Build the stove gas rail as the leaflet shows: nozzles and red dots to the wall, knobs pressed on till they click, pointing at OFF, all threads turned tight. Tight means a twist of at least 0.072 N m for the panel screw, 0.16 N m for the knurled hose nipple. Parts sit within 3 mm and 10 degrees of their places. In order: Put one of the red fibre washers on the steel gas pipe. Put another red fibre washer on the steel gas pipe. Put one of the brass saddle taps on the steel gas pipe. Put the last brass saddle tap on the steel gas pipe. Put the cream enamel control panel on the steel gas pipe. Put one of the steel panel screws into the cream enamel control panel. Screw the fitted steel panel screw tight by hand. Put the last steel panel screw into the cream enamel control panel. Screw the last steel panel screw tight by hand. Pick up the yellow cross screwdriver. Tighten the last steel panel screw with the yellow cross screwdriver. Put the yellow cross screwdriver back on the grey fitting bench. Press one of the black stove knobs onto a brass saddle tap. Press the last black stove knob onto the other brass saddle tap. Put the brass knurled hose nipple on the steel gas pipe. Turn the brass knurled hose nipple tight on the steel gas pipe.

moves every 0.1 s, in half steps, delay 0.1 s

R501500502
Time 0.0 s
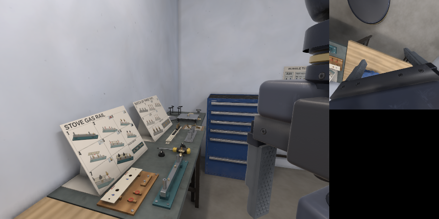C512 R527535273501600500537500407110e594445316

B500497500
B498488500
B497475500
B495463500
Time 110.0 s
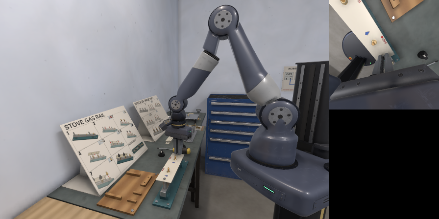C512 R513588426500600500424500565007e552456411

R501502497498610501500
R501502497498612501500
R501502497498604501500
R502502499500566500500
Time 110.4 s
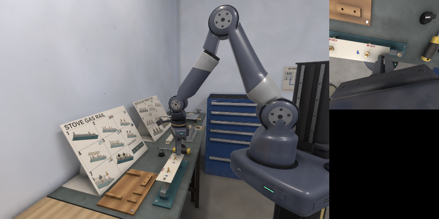C512 R513588426500600500496500600007e552456411

R500502500500524500500
hold
hold
R500502500500500500510
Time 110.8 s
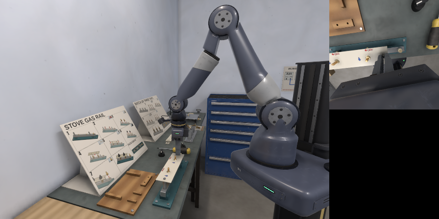C512 R513588426500600500516500599007e552456411

R500502500500500500509
hold
hold
R502498499
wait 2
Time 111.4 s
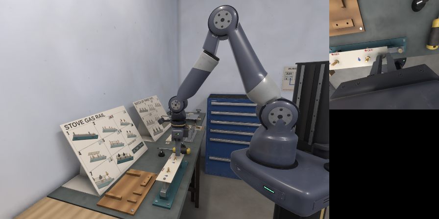C512 R513588426500600500516500599016e552456411

hold
R500500500500454500500
R500500500500408500500
R500500500500392500500
R502500499500392500500
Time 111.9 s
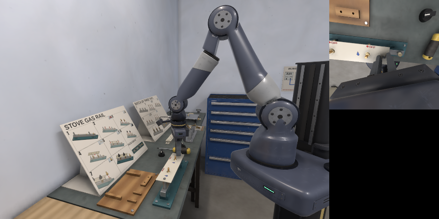C512 R513588426500600500481500598016e552456411

R502500499500390500500
R500500500502388499500
R500500500502388499500
R500500500500388500500
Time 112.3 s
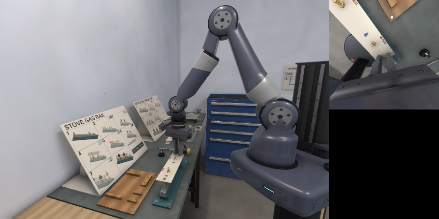C512 R513589426500600500415500553016e551456411

R502498499500390500500
R502498499500392500500
R500500500500392500500
R501500502500390500500
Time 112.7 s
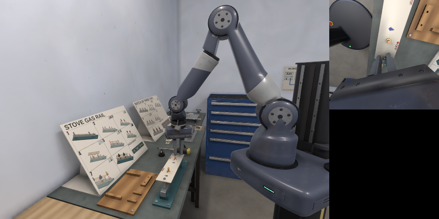C512 R513588426500600500404500471016e552456411

R501500502500388500500
R502500499500390500500
R500500500502390499500
R500500500503388501500
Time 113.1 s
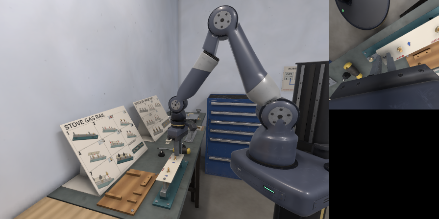C512 R513589426500600499456500410016e551456411

R500500500500390500500
R502498499500392500500
R502500499500390500500
R502500499502390499500
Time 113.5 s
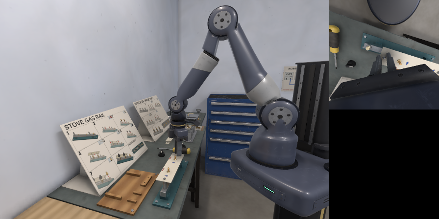C512 R513589426500600500538500408016e551456411

R500500500502390499500
R500498500500390500500
R500500500500390500500
R500500500501392502500
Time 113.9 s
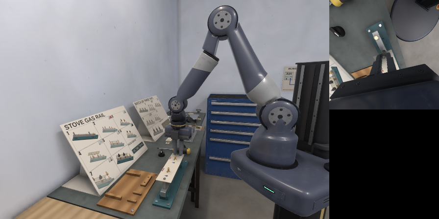C512 R513589426500600500594500467016e551456411

R500500500501390502500
R503498501502390499500
R503500501502388499500
R500500500500396500500
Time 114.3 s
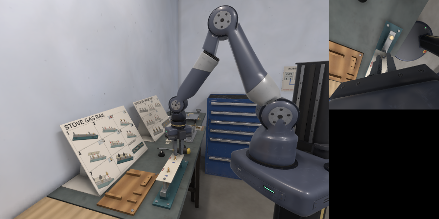C512 R513589426500600500588500547016e551456411

R500500500500436500500
R500498500500478500500
hold
R502500499500500500484
